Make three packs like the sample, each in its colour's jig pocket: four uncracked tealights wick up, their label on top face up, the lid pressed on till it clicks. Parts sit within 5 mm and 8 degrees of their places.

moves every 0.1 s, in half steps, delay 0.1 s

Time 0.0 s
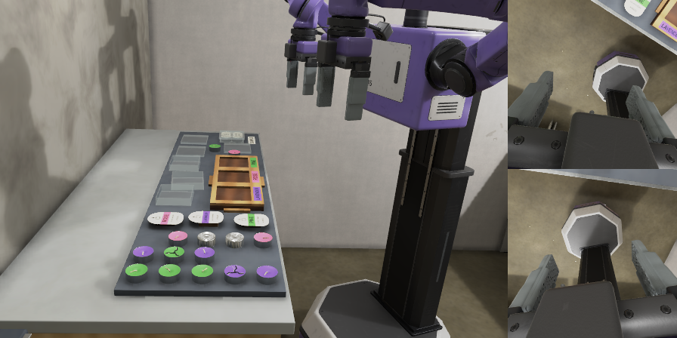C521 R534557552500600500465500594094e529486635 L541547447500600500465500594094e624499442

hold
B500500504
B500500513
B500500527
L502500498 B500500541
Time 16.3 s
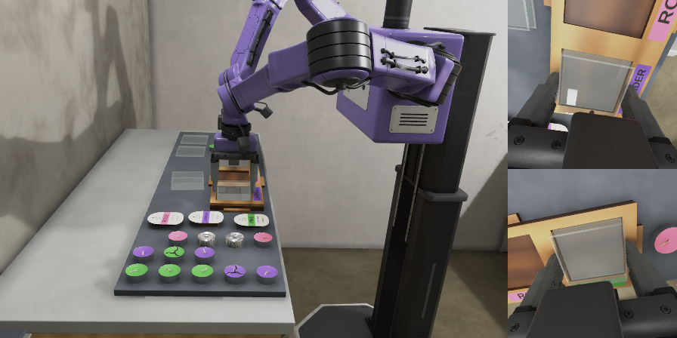C521 R490606543500600500495500600078e523484581 L493606489500600500600500505078e534518424

hold
hold
R500500500500500500510 L500502500500500500510
R500500500500500500509 L500502500500500500509
hold
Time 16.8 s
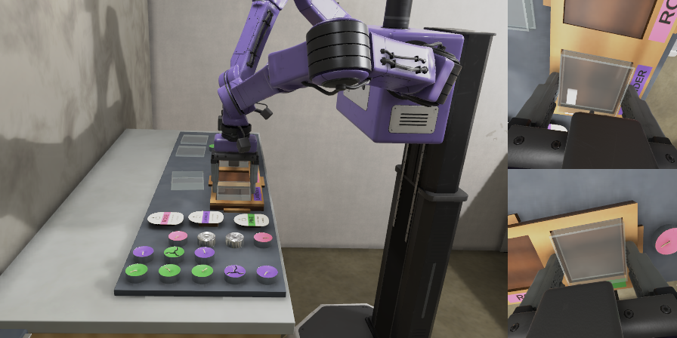C521 R490607543500600500495500600086e523484580 L493607489500600500600500505080e534519424

hold
R500496500 L500494500
R500476500 L500474500
R496452496 L498452496500498500500
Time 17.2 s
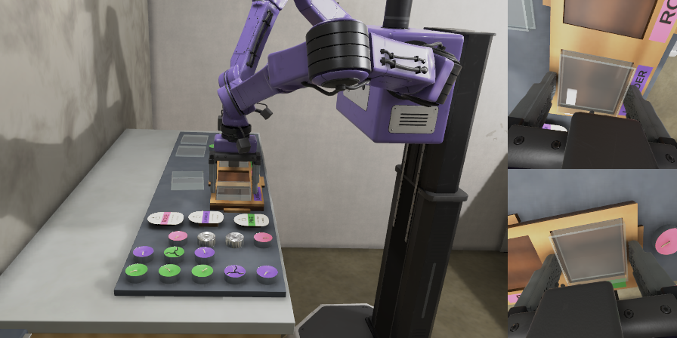C521 R490607543500600500495500600087e523484580 L493607489500600500600500505087e534519424

R477442473500498500500 L493442468500488500500e529478475
R456448446500496500500 L487448433500474500500e544486460
R434468419500494500500 L481468399500462500500e557500447
R420484402500494500503 L476486379500456498460
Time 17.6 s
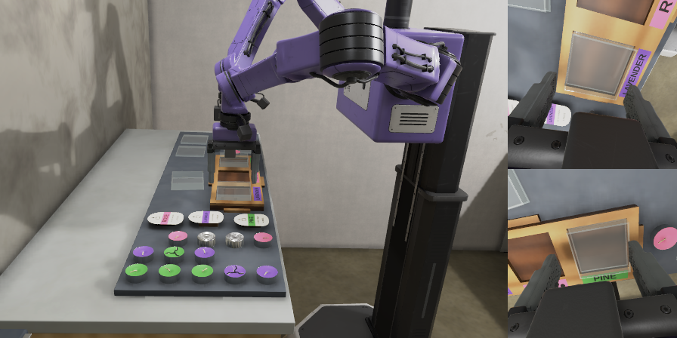C521 R487598539500600500494500600087e525482581 L492598484499600500599501513087e538515421

R415496396500492500500 L472496371500454498460
R413500396 L474498371500452498480
R415506398498492502500e461590442 L474498371498452500500
R420512402498494502500 L476500371498450500500
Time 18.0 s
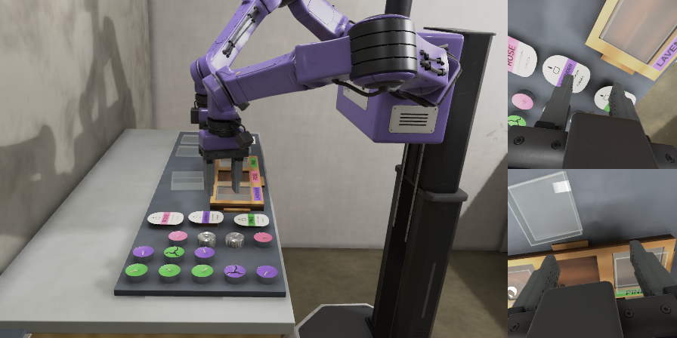C521 R471597521500600501490499599090e518494571 L487597461500600501591500541046e550517411

R438526421498494502500 L474508373498452500500e543520470
R456538446498494502500e476580465 L475520381500452500500
R475534471e485552483 L482536409500456500500
R489522487e490530494 L489544439498462500500
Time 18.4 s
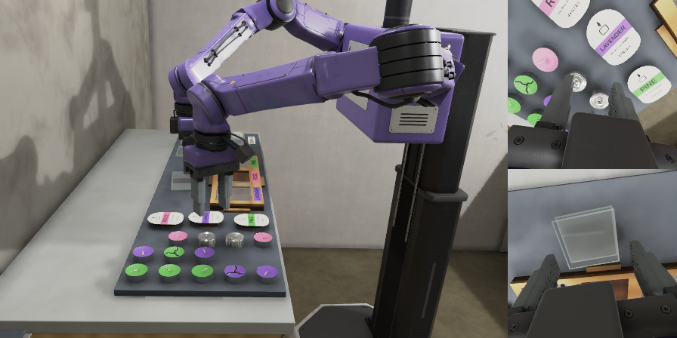C521 R463601511500600500487500599090e515505565 L484599444500600501580499561046e555519407

L495536470498474500500
R500502502500500500500
hold
L500502500
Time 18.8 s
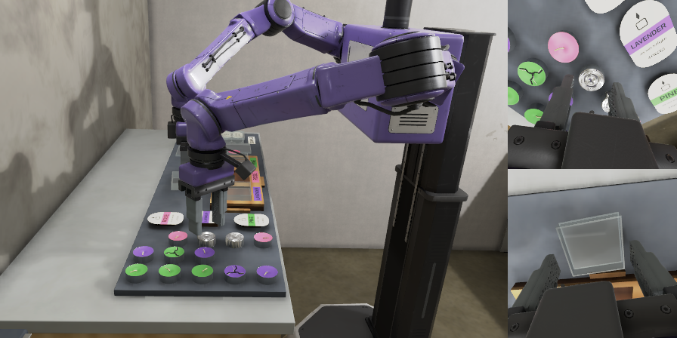C521 R463603510500600500486500599090e513509564 L483604438500600500570500571046e555521407

R500500500
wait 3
L500498502
hold
hold
R500522502 L500500502
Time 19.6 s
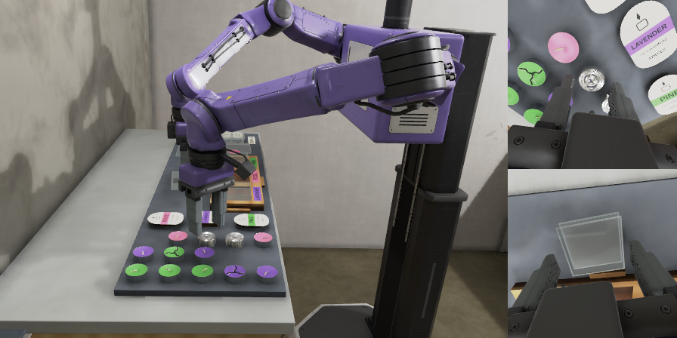C521 R463603510500600500486500599090e513509564 L483604439500600500570500571046e555521407

R500540504
R500546504
R500534502
hold
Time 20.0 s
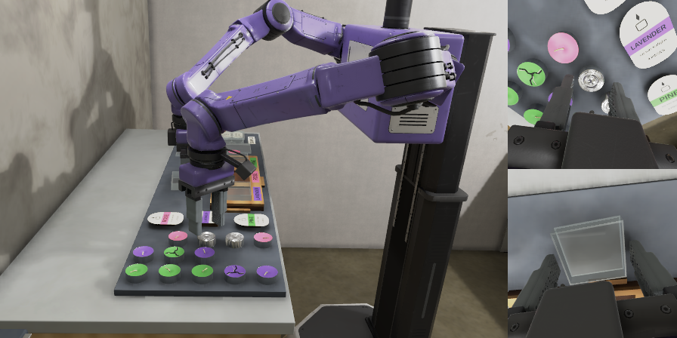C521 R462609510500600500486500599090e513513564 L483604439500600500570500571046e555521407

hold
hold
R500500500500500500485
hold
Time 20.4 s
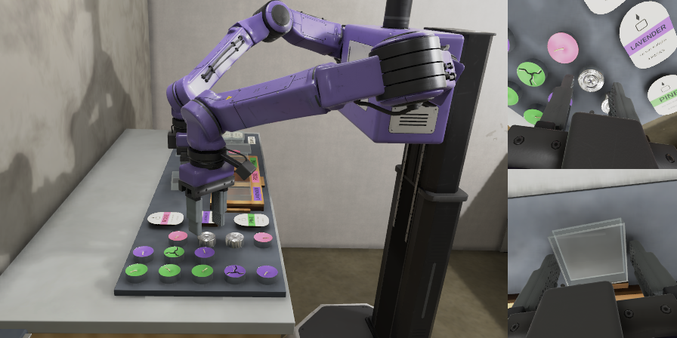C521 R463610510500600500486500599089e512513563 L483604439500600500570500571046e555521407

hold
hold
R502496500500500500496
R502474500
R504450500
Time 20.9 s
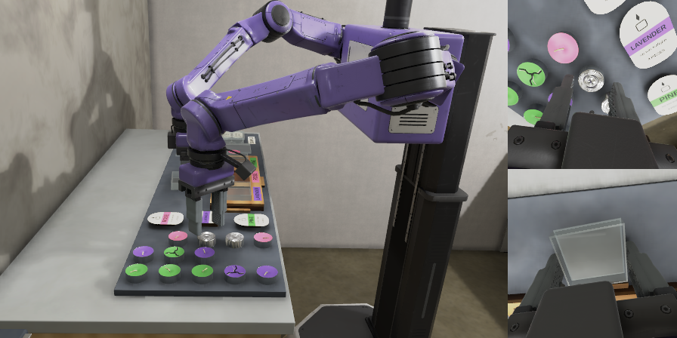C521 R463610510500600500486500599078e512513563 L483604439500600500570500571046e555521407

R526432505500502500500
R555430513500504500500
R589446520500506500500
R613470525500508500500e543406524
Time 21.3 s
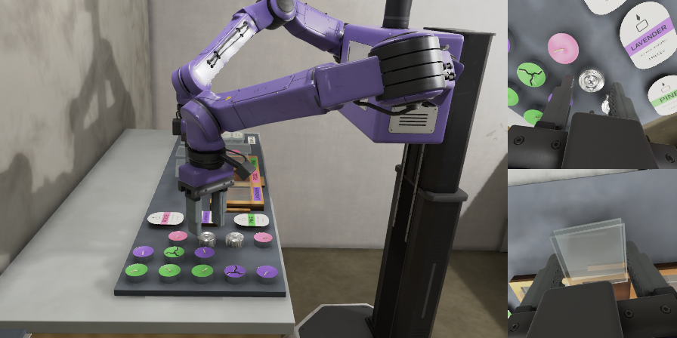C521 R469599511499600500488500599078e516501566 L483604439500600500570500571046e555521407

R623494528500510500500e543418518
R621512526500510498500
R597528520500508498500
R567540515500508498500
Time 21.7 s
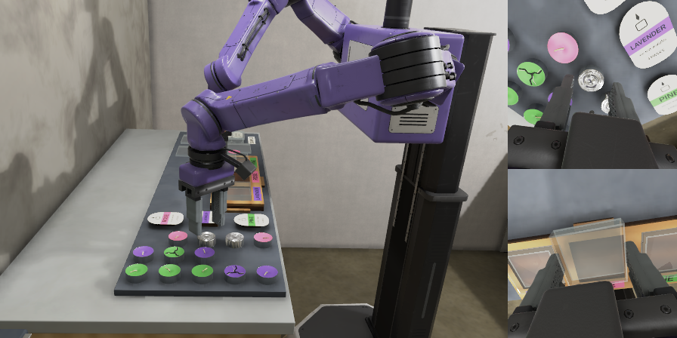C521 R485599515499600499492501600078e522491568 L483604439500600500570500571046e555521407

R536534510
hold
hold
R502502500
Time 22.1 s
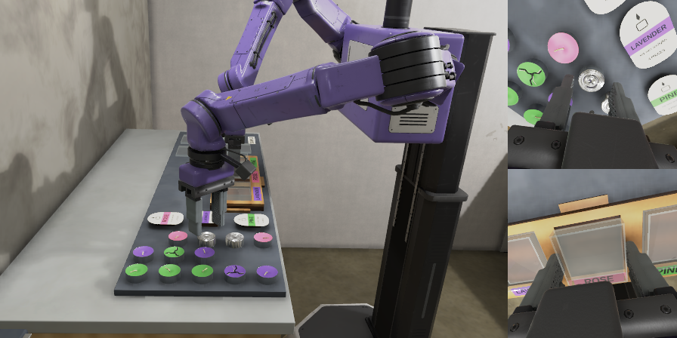C521 R492603516500600499495500600078e524489567 L483604439500600500570500571046e555521407

hold
hold
R500502500
R500508500
R500512500
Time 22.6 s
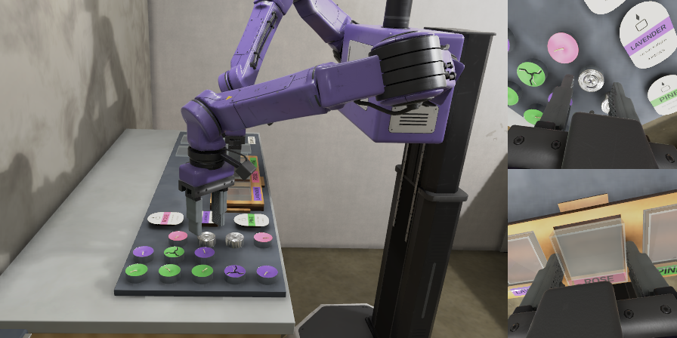C521 R492604516500600499495501600078e524489567 L483604439500600500570500571046e555521407

R500514500
R500514498e492512500
R500514498e490512502
Re492510504
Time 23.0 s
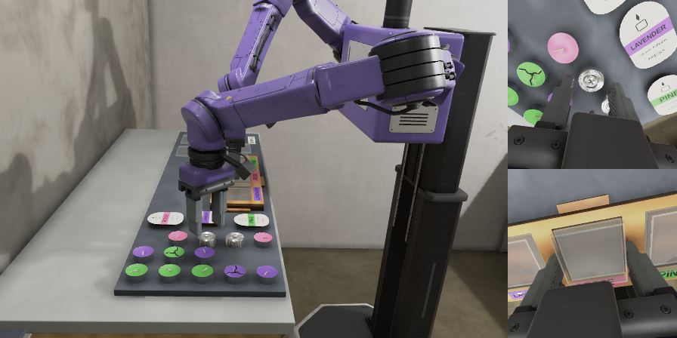C521 R492606516500600500495500600078e523490566 L483604439500600500570500571046e555521407

hold
hold
hold
L500518498
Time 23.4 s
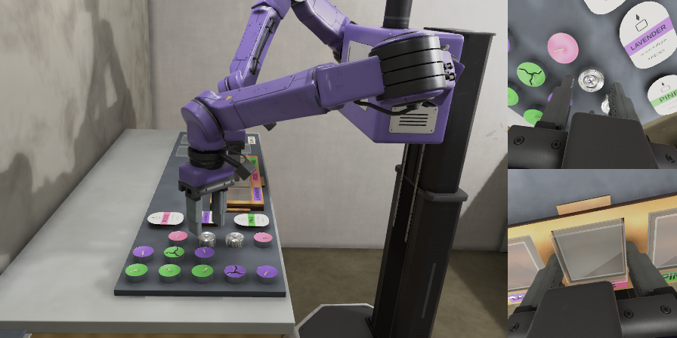C521 R492607516500600500495500600078e522492566 L483604439500600500570500571046e555521407

L498536498
L498540498
L498528498
L500514500
